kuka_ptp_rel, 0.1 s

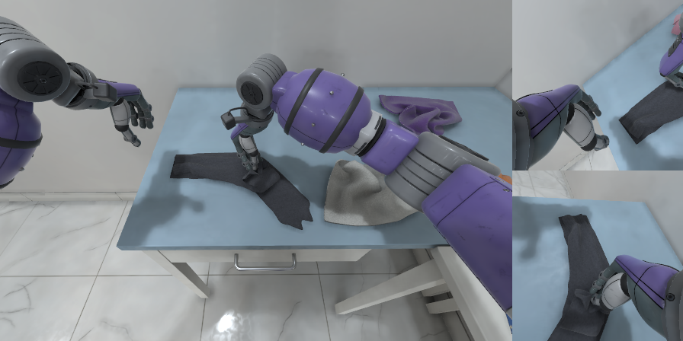R joints 93 15 -67 84 58 -91 23, 517 8 850, -34 -26 -91, 72 55 -42, 0, tips 15 40 123, 23 54 126, 4 55 125, -13 55 123. L joints 69 51 -26 118 49 -90 34, 526 244 953, 0 0 -100, -100 9 0, 40, tips 15 -19 124, 21 -74 126, 4 -75 125, -13 -75 121. Torso joints 391. Base. Head 0 52. Camera 175 0 1263, 62 0 -78, 0 -100 0

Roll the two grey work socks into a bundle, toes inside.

R: GRIP(40.6)
R: SET_thumb({thumb_x 0.1, thumb_y -3.5, thumb_z -0.3})
R: SET_index({index_x -0.4, index_y 3.7, index_z -0.7})
R: SET_middle({middle_x 0.0, middle_y 4.1, middle_z -0.1})
R: SET_ring({ring_x 0.5, ring_y 1.7, ring_z -0.3})
L: GRIP(40.4)
